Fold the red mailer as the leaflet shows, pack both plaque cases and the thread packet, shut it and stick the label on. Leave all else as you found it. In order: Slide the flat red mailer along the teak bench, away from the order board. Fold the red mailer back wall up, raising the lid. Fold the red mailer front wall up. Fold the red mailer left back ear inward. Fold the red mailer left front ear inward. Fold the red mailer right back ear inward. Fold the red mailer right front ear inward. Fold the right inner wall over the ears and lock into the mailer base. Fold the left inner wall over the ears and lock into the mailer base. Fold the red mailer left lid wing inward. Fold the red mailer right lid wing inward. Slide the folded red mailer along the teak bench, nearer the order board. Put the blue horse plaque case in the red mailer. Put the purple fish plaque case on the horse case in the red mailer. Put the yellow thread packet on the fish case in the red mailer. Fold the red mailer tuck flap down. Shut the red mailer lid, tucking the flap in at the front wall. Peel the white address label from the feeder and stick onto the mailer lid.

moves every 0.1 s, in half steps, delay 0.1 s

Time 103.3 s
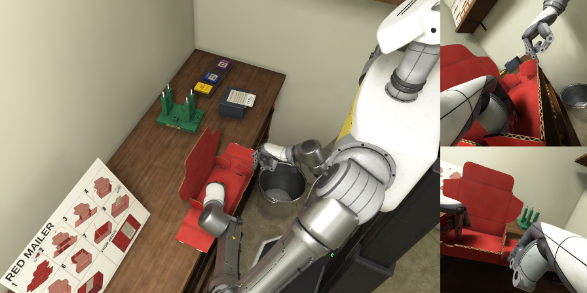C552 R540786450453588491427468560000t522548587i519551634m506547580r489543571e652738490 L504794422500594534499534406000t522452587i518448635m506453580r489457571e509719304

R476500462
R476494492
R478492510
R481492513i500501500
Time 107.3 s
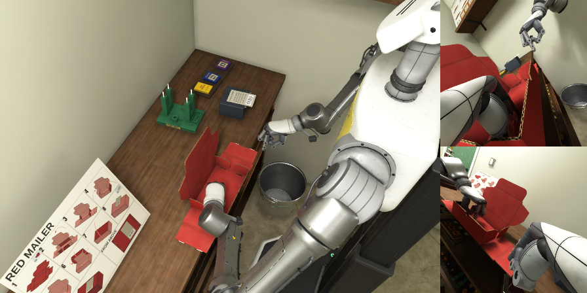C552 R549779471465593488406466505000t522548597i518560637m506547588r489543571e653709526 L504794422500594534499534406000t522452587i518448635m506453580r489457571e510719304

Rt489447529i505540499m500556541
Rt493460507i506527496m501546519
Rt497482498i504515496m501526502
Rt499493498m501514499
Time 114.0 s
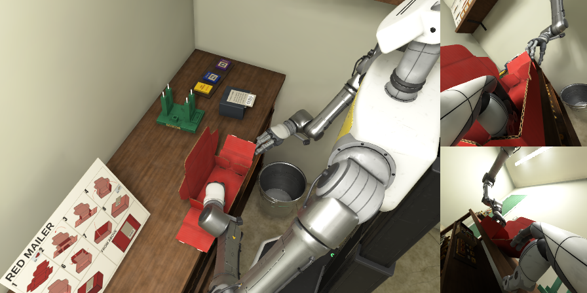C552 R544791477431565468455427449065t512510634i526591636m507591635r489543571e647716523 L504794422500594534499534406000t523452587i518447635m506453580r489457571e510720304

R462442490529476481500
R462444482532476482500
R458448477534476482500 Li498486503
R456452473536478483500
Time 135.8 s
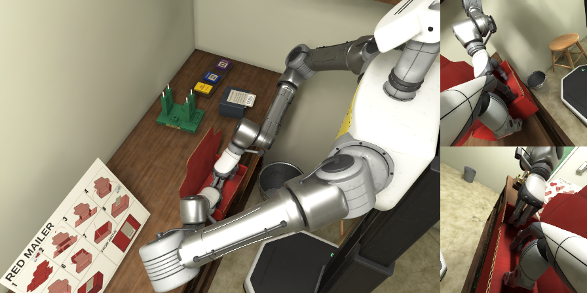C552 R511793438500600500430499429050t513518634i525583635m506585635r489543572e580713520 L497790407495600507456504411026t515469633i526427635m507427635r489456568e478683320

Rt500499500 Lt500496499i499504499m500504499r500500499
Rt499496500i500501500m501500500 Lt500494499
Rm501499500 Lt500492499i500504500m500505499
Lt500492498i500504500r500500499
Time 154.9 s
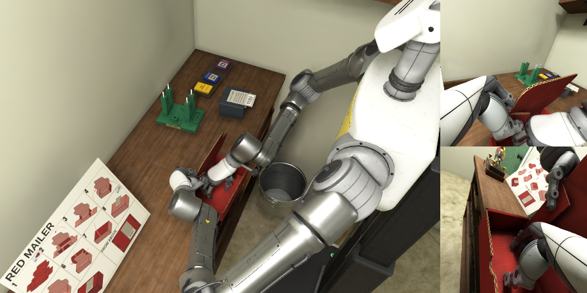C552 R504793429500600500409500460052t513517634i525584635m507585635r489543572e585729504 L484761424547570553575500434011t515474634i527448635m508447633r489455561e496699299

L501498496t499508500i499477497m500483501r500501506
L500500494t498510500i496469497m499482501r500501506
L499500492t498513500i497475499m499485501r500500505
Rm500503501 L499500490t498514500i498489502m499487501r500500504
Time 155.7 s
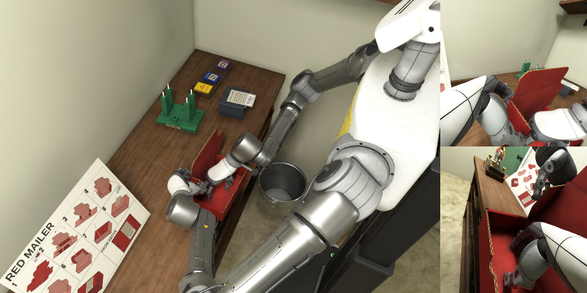C552 R504793429499600499409499460052t513517634i525584636m507585636r489543572e585729505 L483761420547570553575500434064t511496633i525415635m507417635r489456571e496697296

L466488453504500505500t501496501
Ri500501499 L466480453505500507500t500497501
Rt501504500i500501499 L476482464504500505500t500497500
L490490484t501497500
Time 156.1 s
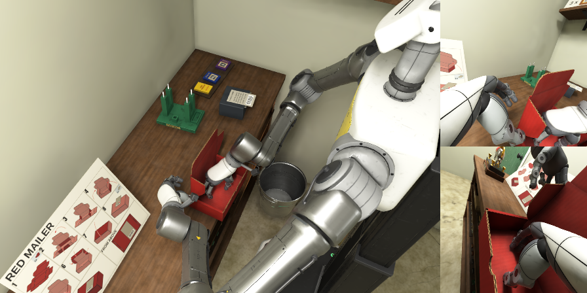C552 R504793429500600500408500460052t513517635i526585635m507585635r489543572e585729505 L475758409544571555575505434057t512489634i526416635m507417635r489456571e498690289

Ri500500501m500503501 Lt501497500
Ri500499501 Lt500497500
Ri500499500 Lt500497500
Lt500497500
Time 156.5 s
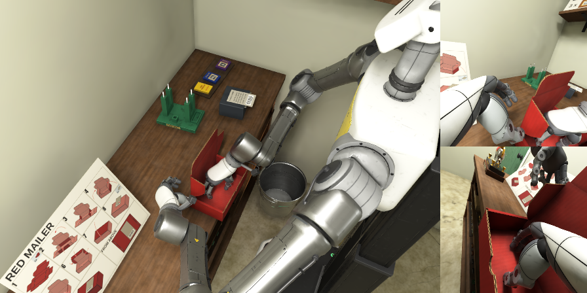C552 R504793429500600500408500460052t513517634i526585636m507585635r489543572e585729504 L474758408544571556575506434053t513486634i526416635m507417635r489456571e498688288

R505506502t500502500i500501500m500505501 L511500496i500499501m500499500
R513462500t500498499i500505500m500509500 L544506476
R523412500496502501500t499492499i500508500m500513500 L578512457m500499500
R544394516489508504500t498487500i500510500 L598512446
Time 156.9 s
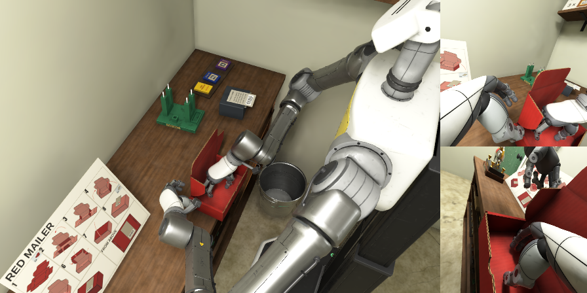C552 R505788429500600500408500460056t513517634i526588635m507592636r489543572e585728506 L480759404544571555575505434052t513483634i526415636m507416635r489456571e501689285

R565408540476514504500t498486500i500511500m500507500e572476566 L603514449501500502500
R578434570463522505500t498489500i500509500m500505500 L602516466496504508500
R578456593453528506500m500503500 L597520493490510514500
R567466610447530506500 L580522539482516528500e510546522
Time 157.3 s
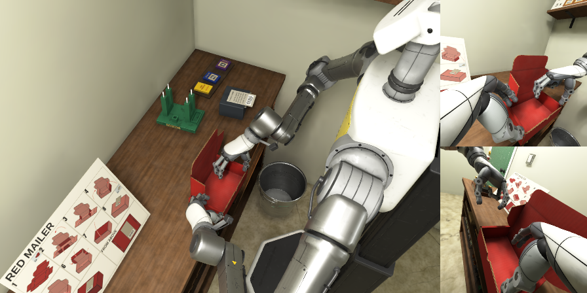C552 R518770439495598479404489474083t511502634i526601635m507601635r489543572e602724518 L501762395542574553573507432052t513483634i526415636m507416635r489456571e519695273

R555470618445532507500 L567522580474522541500e473566563
R547472621443536507500 L558518598471526549500e454574591
R536472619445534507500 L552518598471528549500e443572614
R495478606458526507500 L529518598469534543500e417548636
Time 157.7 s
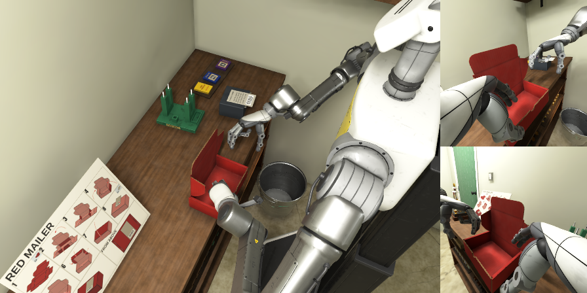C552 R529763462481581445402480505086t510500634i526602635m507602635r489543572e637714527 L514768411522592532558514419052t513483634i526415636m507416635r489456571e517709284

R449484590470518506500 L501522597467540537500e397518651
R411492572484510503500 L467532586468540528500e394484644
R390498554 L450546569473536518500
R384498539 L461568539484522510500
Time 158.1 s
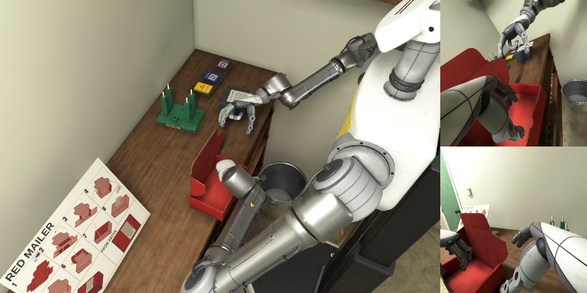C552 R516760480472569433404479519086t510500634i526602635m507602635r489543572e637707532 L511775430502600506530505405052t513483634i526415636m507416635r489456571e498714314

R393496521 L480582516
R417498481 L494568500
R441504447 L497548497
R462506446502502499500 L497536497
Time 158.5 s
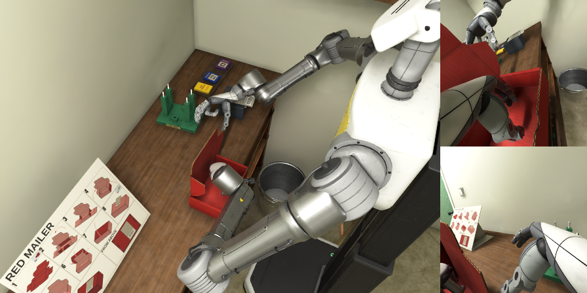C552 R496760483472569433404479519086t510500634i526602635m507602635r489543572e615706535 L507789434500600500523500403052t513483634i526415636m507416635r489456571e496716325

R476504462 L497526499
R489502481 L499516498
L499516496500500500500t500498500
R499500498 Li499500499
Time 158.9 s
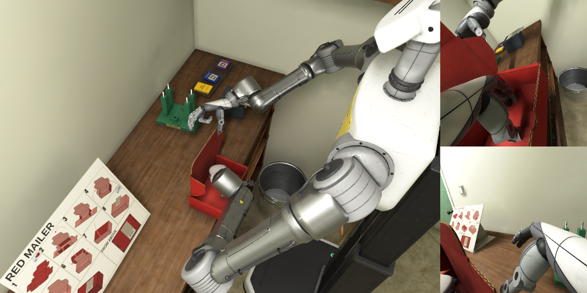C552 R490761475472569434404479519086t510500634i526602635m507602635r489543572e610713529 L506793434500600501523501403053t513485634i526416636m507416635r489456571e497718326

hold
Lt501496500m500499500
Li500499500
R501498497 Lt500497500i500500501
R501498496 Lt500493500i500502500m500502500r500500499
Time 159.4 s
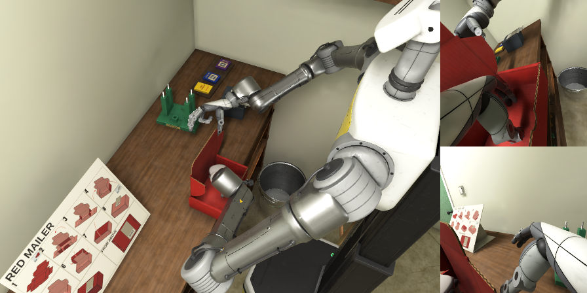C552 R489761475471569434404479520086t510500634i526602635m507602635r489543572e610714529 L506793434500600500523500403053t513485634i525416635m507416635r489456571e497718326

Lt501489499i500504500m500504500r500500497
Lt501490500
Lt501490500r500500497
Lt500493500i500503500m500499500r500500497
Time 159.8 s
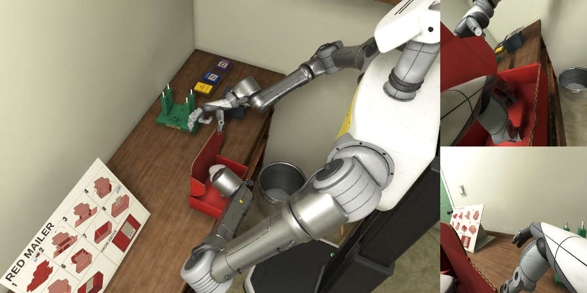C552 R490761474471569434404479520086t510500634i526602635m507602635r489543572e610714529 L506793434500600500523500403051t513485634i525416635m507419635r489456569e497718326

R506498498t501504500i500496500m500496500 Lt500494500i500501500r500500497
R516496497t501507500i500493500m500493500 Lt500496500m500498500r500499497
R525498493t502510500i500490500m500490500 Li500499500m500498500r500499499
R529500492t502510500i500489500m500489500 Lt500497500r500500501
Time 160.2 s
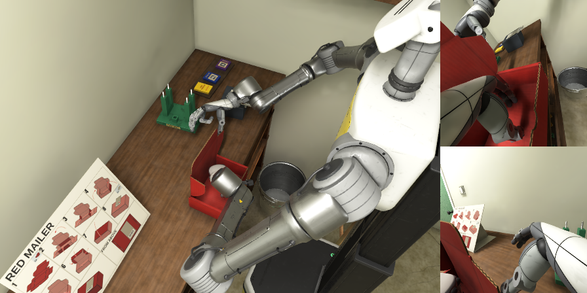C552 R491761474471569434404479520078t511503634i526598635m507598635r489543572e611714529 L506793434500600500523500403050t513484634i525418635m507418635r489456565e497718326

R530502489t502511500i500489500m500489500 Lr500501503
R530504489t500504500i500498500m500498500r500500499 Lt500498500m500499501r500501503
R528504484t501514499i499493500m500493499r500501497 Lr500500503
R526502478499500498500t502524496i499487498m500488497r500500497
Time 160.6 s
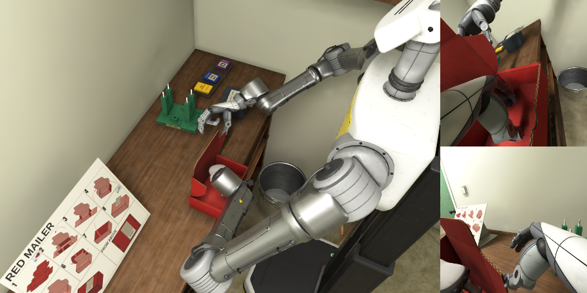C552 R497762472471569434404479520054t513516634i526586635m507586635r489543571e618716528 L506793434500600500523500403050t513484634i525418635m507417635r489456567e497718326

R522500473497500492500t502528493i499484497m499484496r500500497
R516500469497500484500t498491501i501503500m500503501r500500502 Lt500498500i500498500r500500501
R511500464497500480500t496477504r500500503
R506500464496500478500t495470505e470484511
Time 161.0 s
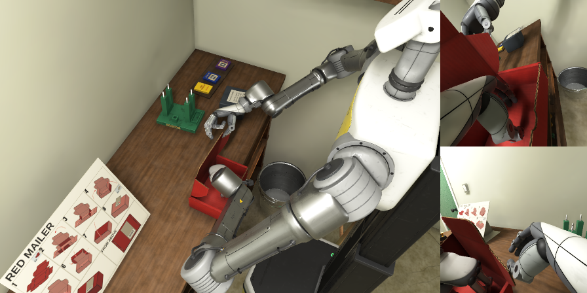C552 R502762467476570433403485520019t517539630i525574634m506575633r489543568e620717527 L506793434500600500523500403050t513484634i525418635m506418635r489456569e497718326

R503496461495500480500t496478501e467488508 Li500498501m500498501
R500494460497500486500t497480500e471502497
R499494468e481508494
R498494484499500498500t499496500e490504497 Lr500500501
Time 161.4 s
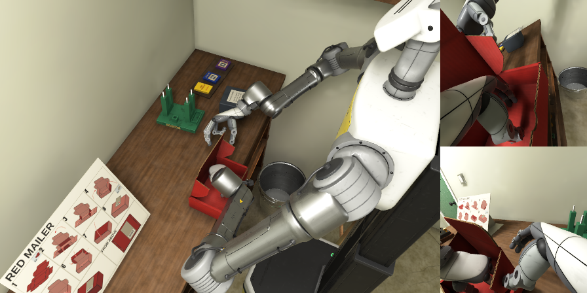C552 R503762461484571431402498520055t512512634i526583635m507584635r489543571e615716528 L506793435500600500523500403051t513485634i525418635m507418635r489456570e497718326

Rt500501500e495500498
Rt501505500
R499500498t501507500
Rt501508500
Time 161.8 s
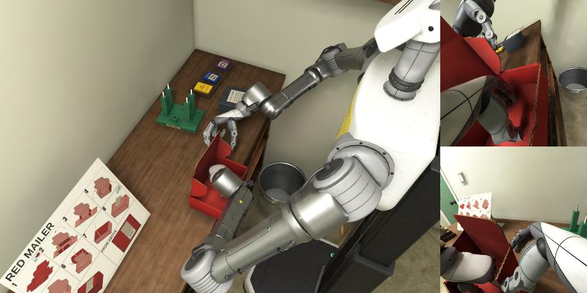C552 R503761458486571431402500520061t511507634i526584635m507584635r489543571e614716528 L506793434500600501523501403051t513484634i525417635m507418635r489456571e497718326

Rt501509500
Rt501509500
Rt501508500
Rt501507500
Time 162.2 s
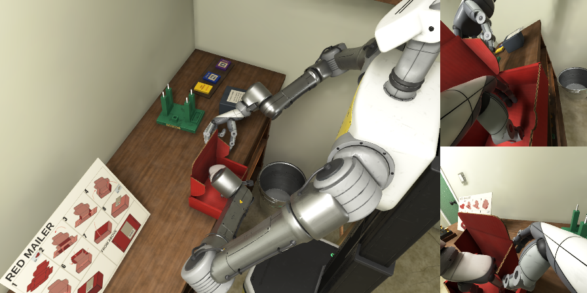C552 R503761458486571431402500520053t513514634i526584635m507584635r489543571e614716528 L506793434500600501523501403051t513484634i525417635m507418635r489456571e497718326

Rt501506500
hold
hold
hold
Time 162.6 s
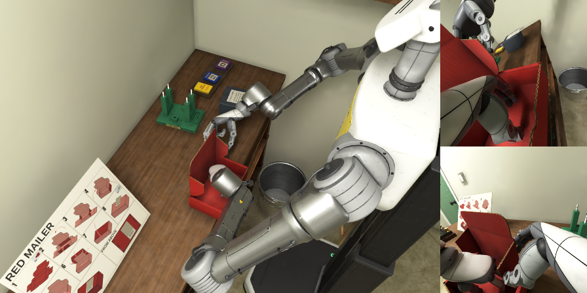C552 R503761458486571431402500520049t513519634i526584635m507584635r489543571e614716528 L506793434500600501523501403051t513484634i525417635m507418635r489456571e497718326

R493500487t501504500i500497500m500497500
R489498476t501505500i500495500m500495500
R485498476m500495500
R482498479t500499500i500496500m500495500
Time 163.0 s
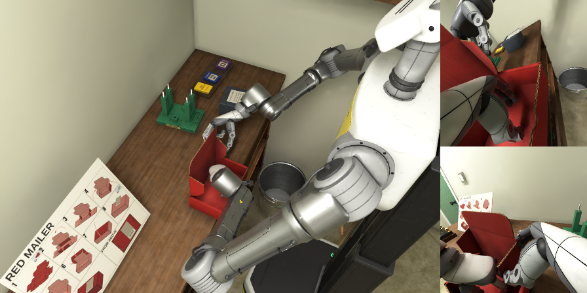C552 R502761456486571431402500520044t514521634i526581635m507581635r489543571e612717526 L506793434500600501523501403051t513484634i525417635m507418635r489456571e497718326

R486498486i500496500m500495500
R490498491i500496500m500495500
R493500492i500496500m500495500
R495500493i500496500m500495500
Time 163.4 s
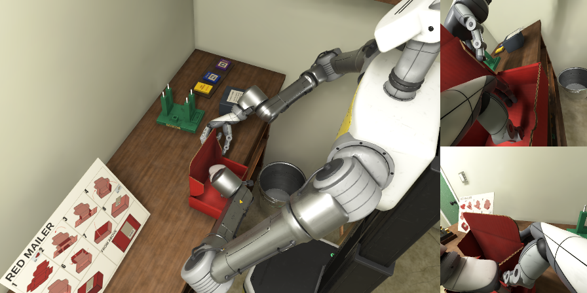C552 R499761453486571431402500520040t513519634i526576635m507575635r489543571e609719524 L506793434500600501523501403051t513484634i525417635m507418635r489456571e497718326

R496500495i500496500m500495500
Ri500496500m500495500
R499500496i500496500m500495500
Ri500501500m500495500
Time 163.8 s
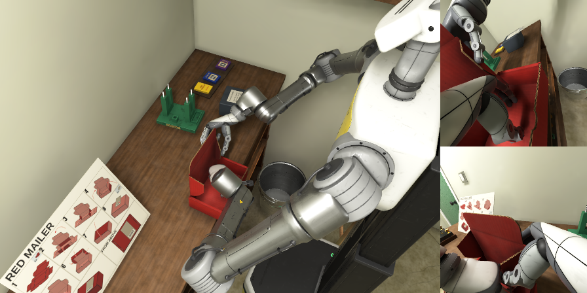C552 R498761452486571431402500520035t513519634i526571635m507569635r489543571e608720524 L506793434500600501523501403051t513484634i525417635m507418635r489456571e497718326

R499500496m500495500
R501500496t501509499i499497500m500498499
Rt502521496i498490498m500493496r500500497
R501502497t503532492i498485496m499489494
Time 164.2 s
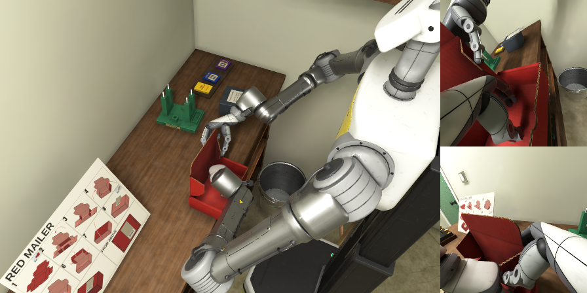C552 R498761452486571431402500520033t513519634i526571635m507565636r489543571e608720523 L506793434500600501523501403051t513484634i525417635m507418635r489456571e497718326

R501500497t502529491i498486495m499486493r500500497
Rt500520494i498485495m499484493r500500497
Rt498511497i499489496m499487495r500500497
Rt497508498i499491498m499489496r500500497
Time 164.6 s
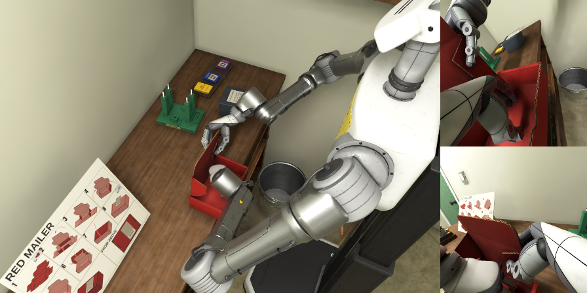C552 R498761451486571431402500520005t517539631i524561633m507559633r489544568e608721523 L506793434500600501523501403051t513484634i525417635m507418635r489456571e497718326

Rt497508498i499493498r500501497
R502500499t497509497i499495498m500492496r500501497
Rt497513496i499492498m500489496r500501497
Rt497513496r500501497
